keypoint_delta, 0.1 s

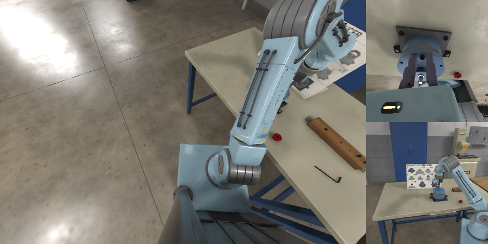R 526 467 428, 0 100 1, 73 1 -68, 21. Camera 1429, 0 90 43, 100 0 0

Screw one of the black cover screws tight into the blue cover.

R502500503487500489511500509
